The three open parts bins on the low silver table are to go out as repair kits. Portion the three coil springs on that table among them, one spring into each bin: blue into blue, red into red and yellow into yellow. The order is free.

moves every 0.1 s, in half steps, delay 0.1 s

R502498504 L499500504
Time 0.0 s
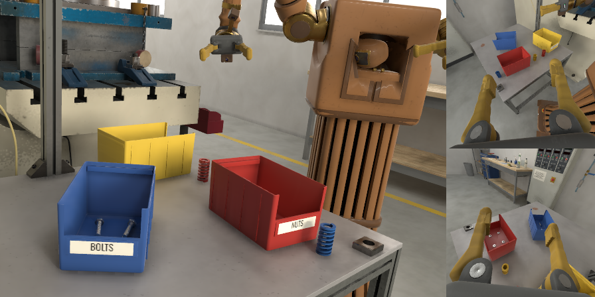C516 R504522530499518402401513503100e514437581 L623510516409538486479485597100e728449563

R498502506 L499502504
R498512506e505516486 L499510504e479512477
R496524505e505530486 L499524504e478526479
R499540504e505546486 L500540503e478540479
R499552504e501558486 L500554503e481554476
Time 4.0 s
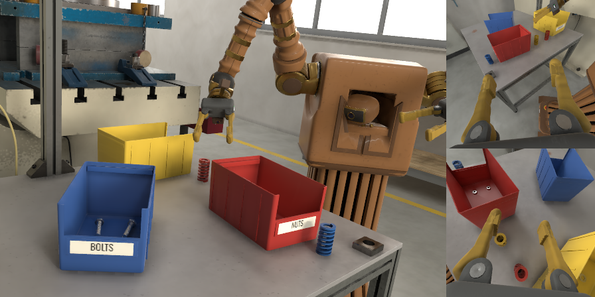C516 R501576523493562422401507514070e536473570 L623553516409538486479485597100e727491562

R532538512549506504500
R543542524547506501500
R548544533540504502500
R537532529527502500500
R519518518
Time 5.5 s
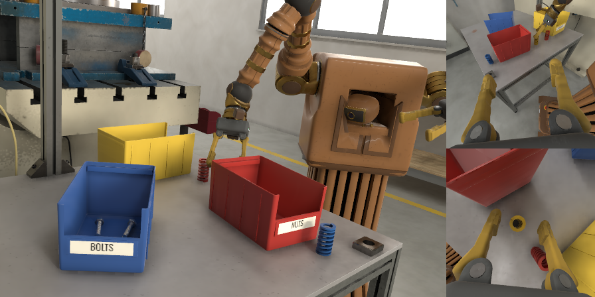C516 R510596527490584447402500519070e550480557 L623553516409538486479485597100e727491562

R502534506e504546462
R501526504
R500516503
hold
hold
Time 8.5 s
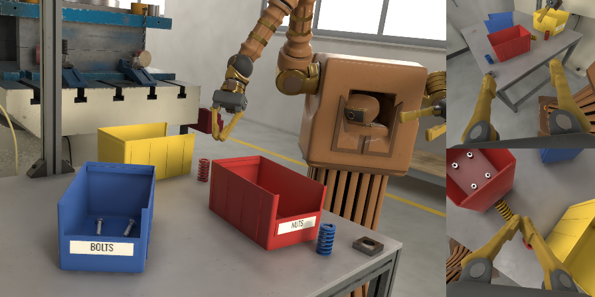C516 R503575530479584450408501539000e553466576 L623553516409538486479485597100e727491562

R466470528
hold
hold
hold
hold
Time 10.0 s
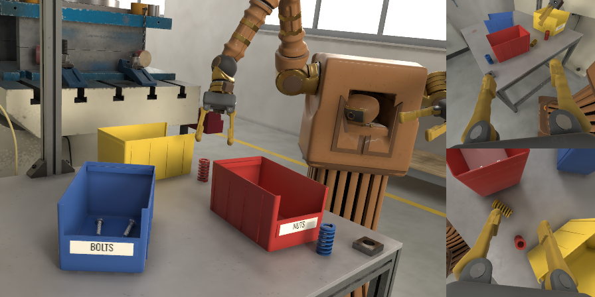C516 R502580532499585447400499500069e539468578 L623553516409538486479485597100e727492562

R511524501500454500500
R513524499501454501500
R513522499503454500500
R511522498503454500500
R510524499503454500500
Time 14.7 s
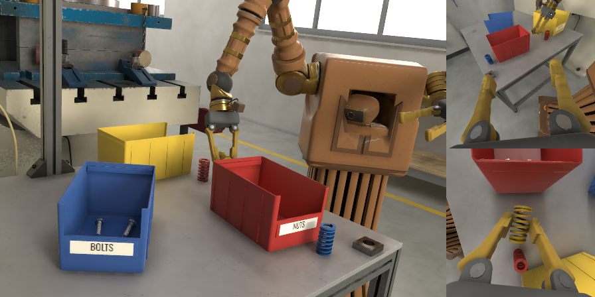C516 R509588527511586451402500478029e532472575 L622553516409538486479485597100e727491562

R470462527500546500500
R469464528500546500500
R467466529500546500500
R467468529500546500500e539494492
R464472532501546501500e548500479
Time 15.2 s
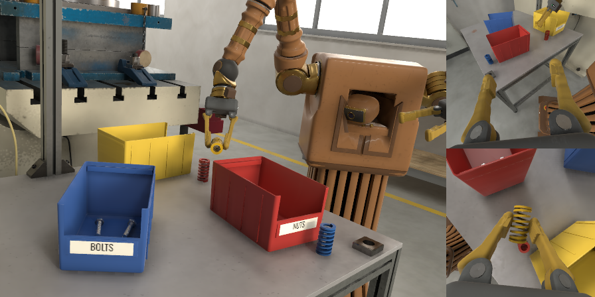C516 R503581531496586449400501509029e538467580 L622553516409538486479485597100e727491562

R463472533501546501500e554504468
R461474535500546500500e546506470
R458474537500546500500e534506478
R455476540500546500500e531508475
R451478544500546500500e530512468
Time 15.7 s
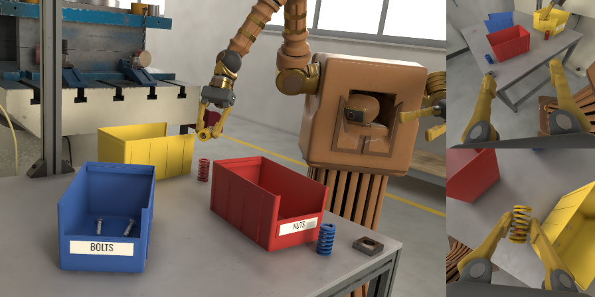C516 R494575539478586455411501545029e549465580 L622553516409538486479485597100e727491562

R448480546501544501500e522514470
R443482550501538501500e503510479
R442484552501532501500e494512478
R456488541500520500500e493514474
hold
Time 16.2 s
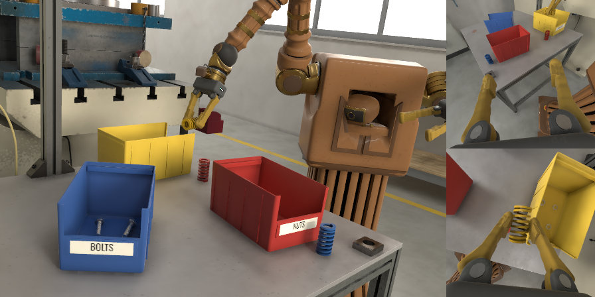C516 R483571548466586463427500568029e550465579 L622553516409538486479485597100e727491562

hold
hold
hold
hold
hold
R462502496
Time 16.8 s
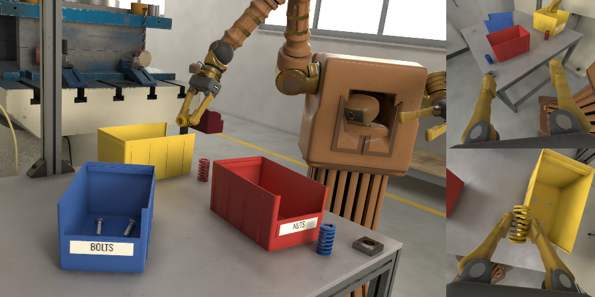C516 R481570550465587464429500570029e550465578 L622553516409538486479485597100e727491562

R423504488
R386512483e415546452
R374520481e410560446
R376534481e404570446
R384552480e400580450
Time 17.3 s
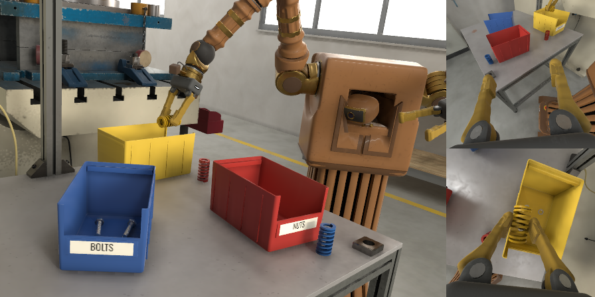C516 R463573547466587464428501570029e533472574 L623553516409538486479485597100e727492562

R399578486e399586459
R420598488e403590466
R447614494e411590475
R467616499e423586477
R484602503
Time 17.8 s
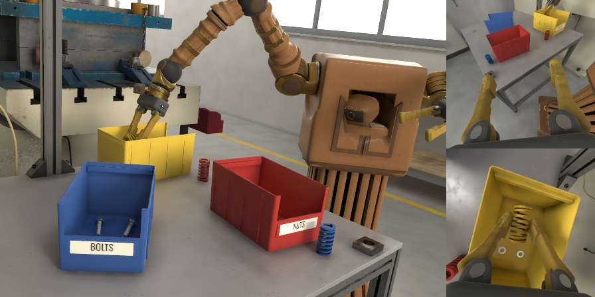C516 R446589543466587464428501570029e515485571 L622553516409538486479485597100e727492562

R494580502
R500556503
R503538503
R504524504
R504516504500500500520
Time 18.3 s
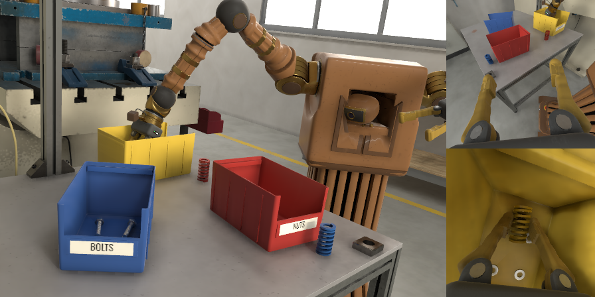C516 R443606543465587464429500570029e506496570 L622553516409538486479485597100e727492562

hold
R503504503
hold
hold
hold
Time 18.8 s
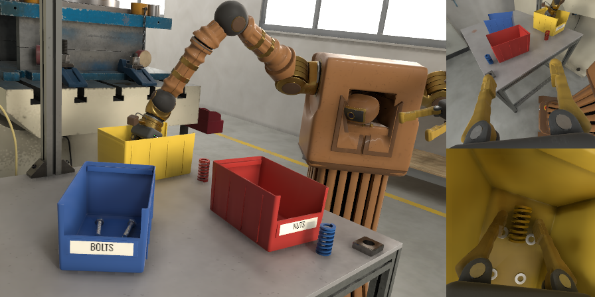C516 R443608543465587464429500570049e505498569 L622553516409538486479485597100e727491562

hold
hold
R504500504
hold
hold
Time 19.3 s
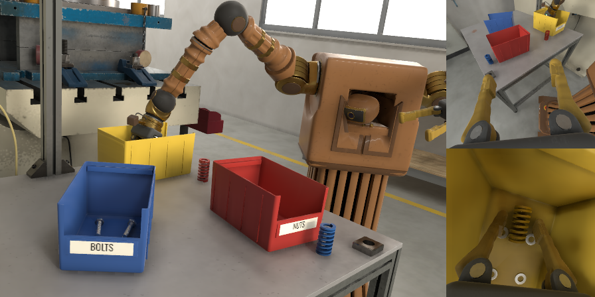C516 R443608543465587464429500570049e505498569 L622553516409538486479485597100e727491562

hold
R504466504500506500500
R502430506500512500500
R502400506499518501500e551440503
R501392507499522501500e564446488
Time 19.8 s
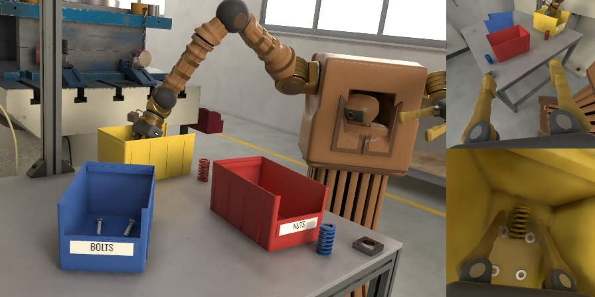C516 R443601543463587466432500573049e509491571 L622553516409538486479485597100e727491562

R502396506499524501500
R501404504500524500500
R502434506e581510423
R501466504e575548398
Re568580384
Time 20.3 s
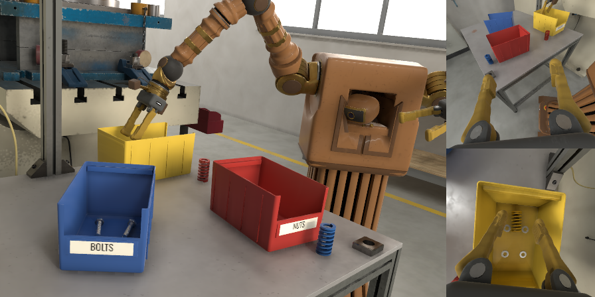C516 R443583544458586471443500582049e521483569 L623553516409538486479485597100e727491562

Re560594390
Re554604398
R500500503499500501500e549616408
Re546622419
Re540630430
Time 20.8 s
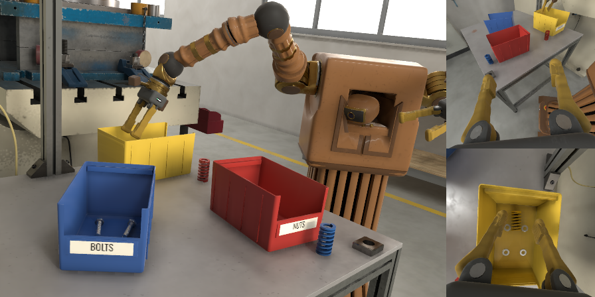C516 R444582544458586471444500583049e533503545 L623553516409538486479485597100e727492562

Re533628444
R501498501500500500500e527634455
Re519634467
Re514642477
R500500503e509642489
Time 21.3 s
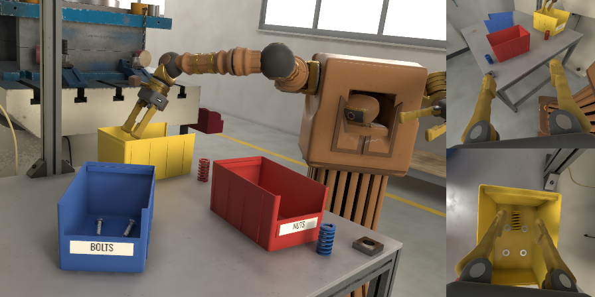C516 R444581544458586472444500583049e537529537 L623553516409538486479485597100e727491562

Re501642501
Re495634512
Re489630523
Re484624533
R501494504500500500520e482610537
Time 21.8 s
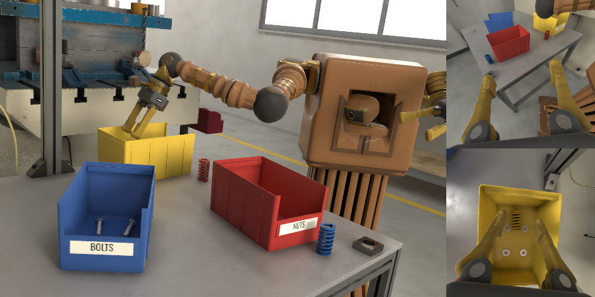C516 R444582544458586472444500583049e534557540 L623553516409538486479485597100e727491562

R511466503499508501500e495562521
R527432506499520501500e513512499
R553408509499530501500e541482480
R577406512499536501500e564476473
R598424514499540501500e585490475
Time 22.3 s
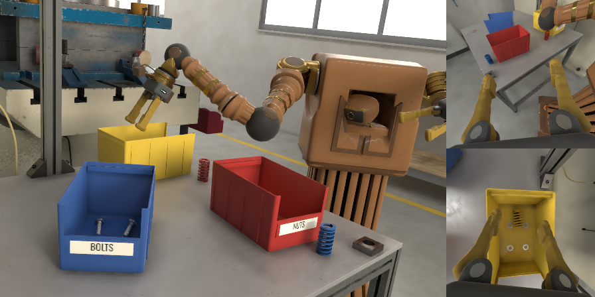C516 R449571544454586477454499589069e536562540 L622553516409538486479485597100e727491562

R608446514499538501500e600504480
R601468514500534500500e594512489
R584484513500526500500e584516495
R567494512500522500500e572518500
R563500511500520500500e571522504
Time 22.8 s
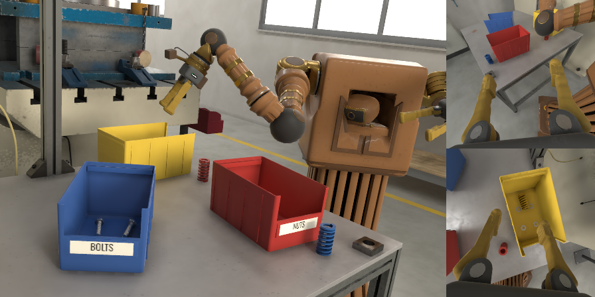C516 R470562546448585488477500597069e553563537 L623553516409538486479485597100e727491562

R576508513500522500500e582530510
R593516514500526500500e598538520
R604530515500530500500e614550532
R603540513500528500500e615554542
R573538510501522499500e589540536
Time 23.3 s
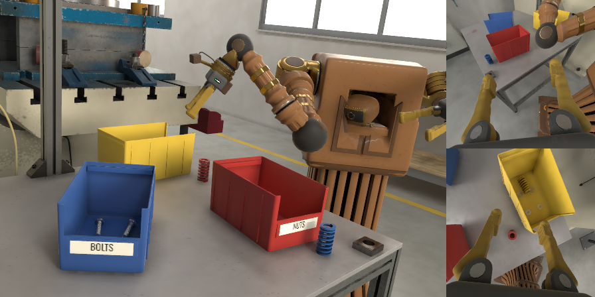C516 R488565547446584497495500600069e572570541 L623553516409538486479485597100e727491562

R539524508
hold
hold
hold
hold
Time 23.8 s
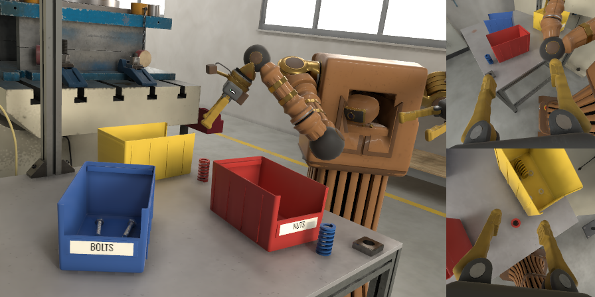C516 R495569548446584501502500600069e578573543 L622553516409538486479485597100e727491562

hold
hold
R496496504
hold
hold
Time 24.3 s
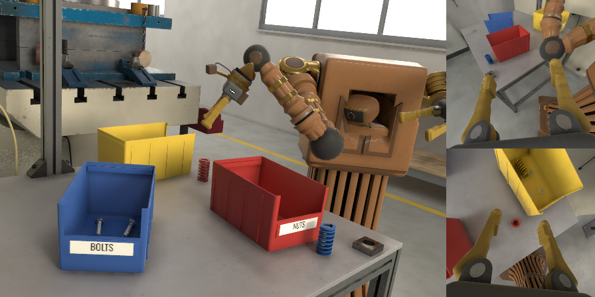C516 R495569548447585501502500600069e578572543 L623553516409538486479485597100e727491562

hold
hold
R500494503 L500494503
R500482503e504488504 L500482503e480482480
R500462503e505470503 L500462503e480464480
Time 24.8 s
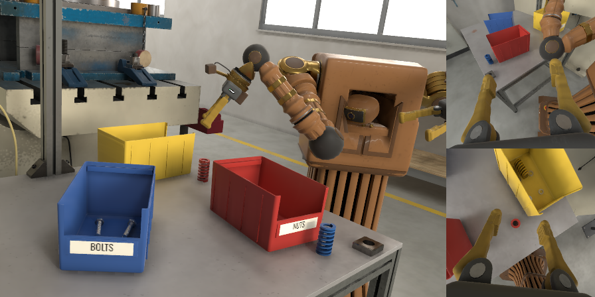C516 R494569548447585501502500600069e578572543 L623552516409538486479485597100e727491563

R498444504e504452502 L500444503e480446483
R498436504e503444500 L501438504e480440486
R498436504e503444500 L501438504e478440485
R500440503e504448502 L500442503e481444482
R500448503e507454505 L500448503e483452478
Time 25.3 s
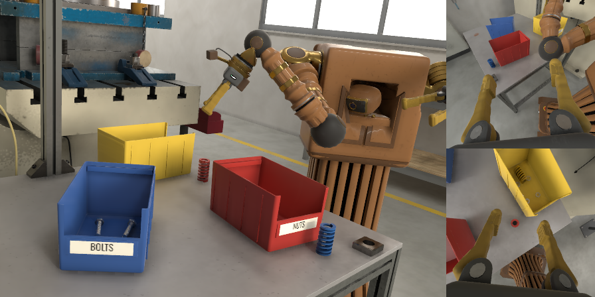C516 R494558548447585501502500600069e577560542 L623541516409538486479485597100e727478564

R500462503e509466510 L500462503e485464471
hold
hold
hold
hold
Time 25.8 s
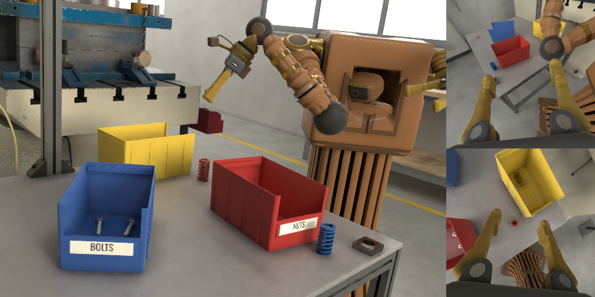C516 R494552548447585502502500600069e578555543 L623535516409539486479485597100e727474562

hold
hold
hold
R497496505
R490494509500498500500
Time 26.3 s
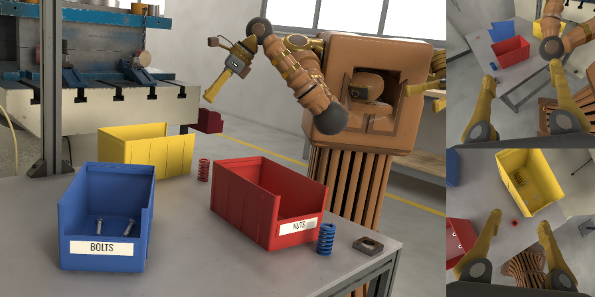C516 R494552548447585501502500600069e578555543 L623535516409538486479485597100e727474563

R478490514500496503500e495486494
R463486522500492503500e490472485
R450482531503490503500e486458478
R439480543504488504500e476444473
R430482554507486505500e471432470
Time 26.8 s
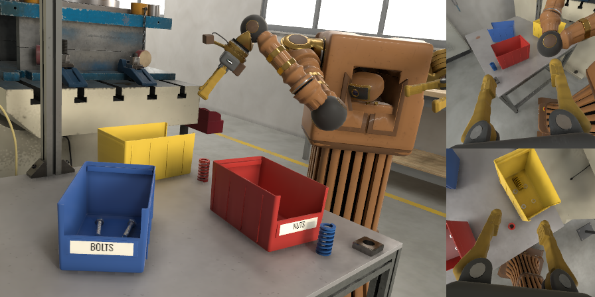C516 R488550551445584500498499600069e573548539 L623535516409538486479485597100e727474562

R427488565508484503500e468420470
R426496574511480503500e465408472
R432510580513478499500e463396477
R441526582516474497500e460386485
R453542577516470494500e459378493
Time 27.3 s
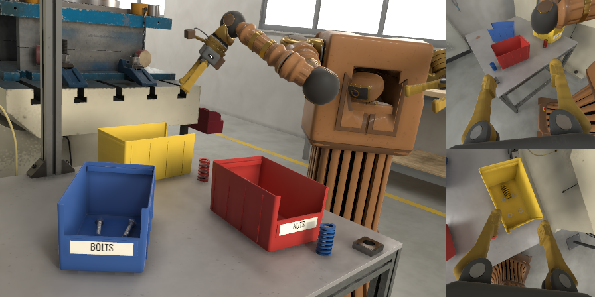C516 R475549563445583498486493599069e565531534 L623535516409538486479485597100e727474563

R469558565515468492500e466372504
R485566543510466491500e468370515
R498570515503466492500e474366525
R509564486496470496500e487366536
R521558463493474498500e493372546
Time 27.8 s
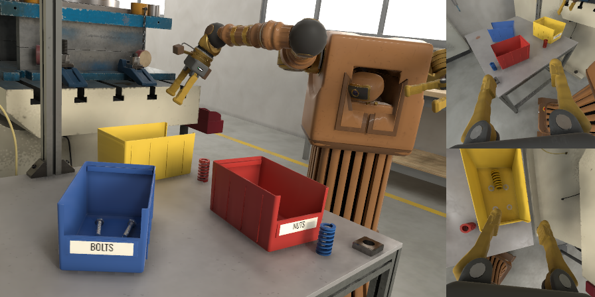C516 R469561575451587492463487592069e552502535 L623535516409538486479485597100e727474563

R534550445492476497500e500376554
R546540435493476495500e499382562
R558530427492474494500e499390568
R567520425493474493500e499402571
R572510428493474493500e497414572
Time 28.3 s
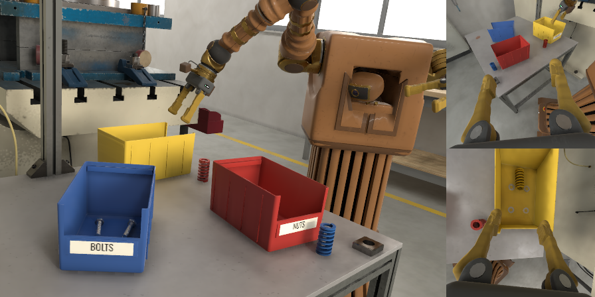C516 R475571563455587479446492584069e548475548 L623535516409538486479485597100e727474562

R572500431496476493500e496424571
R569492439496478493500e493436565
R563488447496478493500e491450556
R555488459498482494500e489464547
R543488470499484496500e489476536
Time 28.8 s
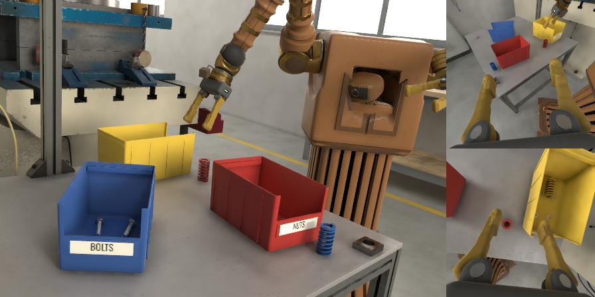C516 R490572547464588469432498573069e548458563 L623535516409538486479485597100e727474563

R529490482499490496500e490486522
R516494491e493496507
Re493504495
R501500501500498500500
hold
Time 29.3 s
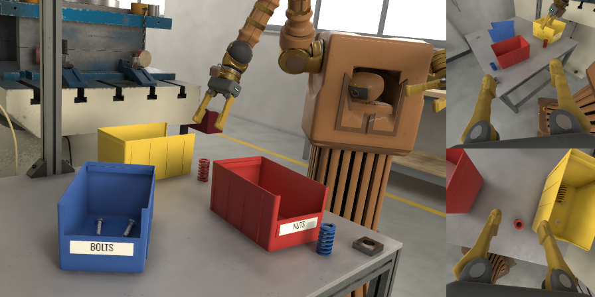C516 R496570543468588466427500568069e547453570 L623535516409538486479485597100e727474563

hold
hold
hold
hold
R500502506
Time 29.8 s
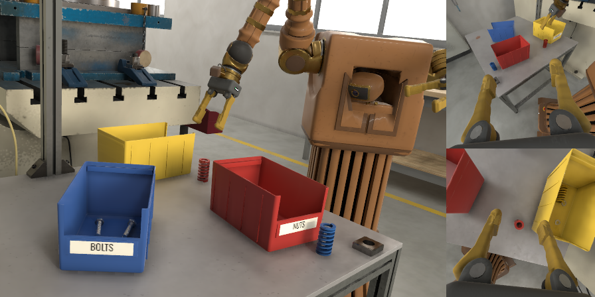C516 R496570542468588466426500568069e547453569 L623535516409538486479485597100e727474563

hold
hold
hold
R498504504500500500488
R490534501
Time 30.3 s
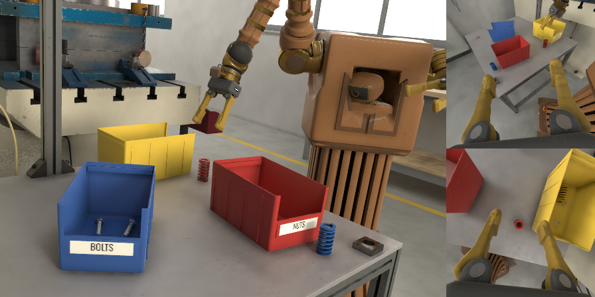C516 R496570543468588466426500568069e547454569 L623535516409538486479485597100e727474563

R483570499
R485602508500502500500
R495616518500504500500
R507612529499506501500
R512600532499508501500
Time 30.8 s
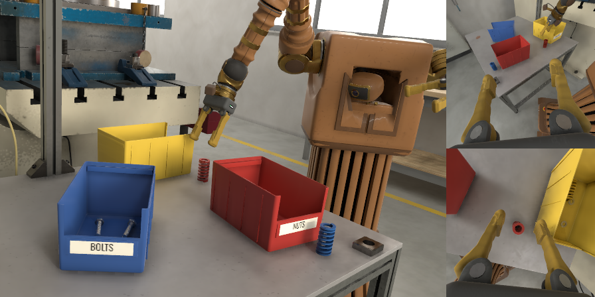C516 R494585543468589466427500568057e544468554 L623535516409539486479485597100e727474563

R511578528497508500500
R509558522
R506540513
R504526507500502500500
R501514504
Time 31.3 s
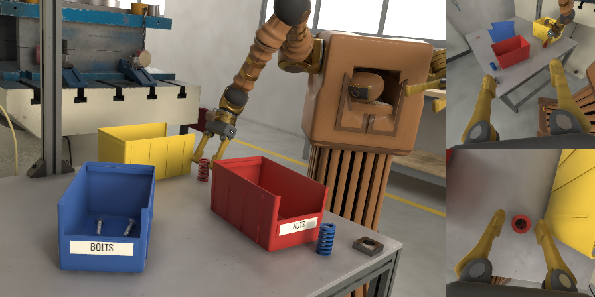C516 R496602548466588467430500572057e542489541 L623535516409538486479485597100e727474563

hold
hold
R500500503500500500460
R500500503500500500460
R500500503500500500460
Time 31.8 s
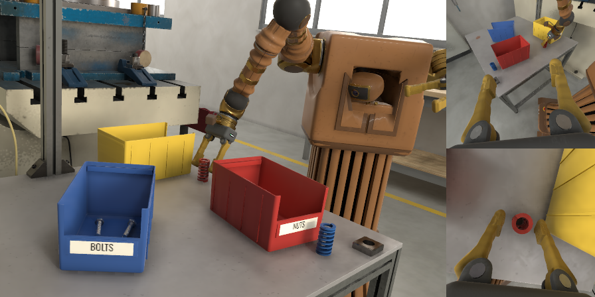C516 R496603548466588467431500572045e542490541 L623535516409538486479485597100e727474563

R500500503500500500464
hold
hold
hold
hold
